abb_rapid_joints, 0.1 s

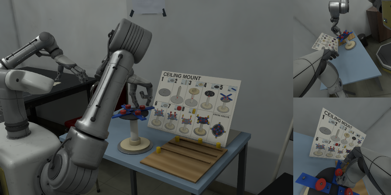R joints 144 35 -114 108 105 -71 115, 592 14 192, 0 -1 -100, 89 -46 1, 18, tips 15 27 134, 17 74 135, 7 48 76, -11 44 69. L joints 81 99 -47 95 136 -90 -39, 509 448 235, 0 -1 -100, -36 93 0, 104, tips 6 35 118, 25 -136 118, 7 -137 118, -12 -138 114. Torso joints 475. Base. Camera -252 -830 611, 68 66 -31, 68 -73 -5
T_ROB_R: MoveAbsJ [143.8,35.2,-113.6,108.4,104.9,-70.6,115.3], vmax, fine, tool0;
T_ROB_R: g_MoveTo 17.8;
T_ROB_R: Set_thumb [14.7,27.0,134.0];
T_ROB_R: Set_index [16.6,74.0,135.4];
T_ROB_R: Set_middle [7.1,48.1,76.0];
T_ROB_R: Set_ring [-10.7,44.1,69.4];
T_ROB_L: MoveAbsJ [80.6,98.7,-46.8,94.9,136.4,-90.5,-39.0], vmax, fine, tool0;
T_ROB_L: g_MoveTo 103.7;
T_ROB_L: Set_thumb [6.1,35.2,117.5];
T_ROB_L: Set_index [24.5,-136.1,117.9];
T_ROB_L: Set_middle [6.7,-136.8,118.3];
T_ROB_L: Set_ring [-11.6,-137.6,114.0];
Set_torso [474.9];
Set_base [0.0,0.0,0.0];

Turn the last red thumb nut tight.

T_ROB_R: MoveAbsJ [139.5,44.9,-111.0,115.4,93.7,-57.4,94.9], vmax, fine, tool0;
T_ROB_R: Set_thumb [15.2,26.9,134.0];
T_ROB_R: Set_index [16.6,73.8,135.4];
T_ROB_R: Set_middle [7.1,48.5,77.3];
T_ROB_R: Set_ring [-10.7,43.5,70.5];
T_ROB_L: MoveAbsJ [80.7,98.7,-46.8,94.8,136.3,-90.6,-39.0], vmax, fine, tool0;
T_ROB_L: Set_thumb [5.8,35.1,117.5];
T_ROB_L: Set_middle [6.6,-136.9,118.2];
T_ROB_L: Set_ring [-11.6,-137.6,114.1];
Set_base [-0.1,0.0,0.0];
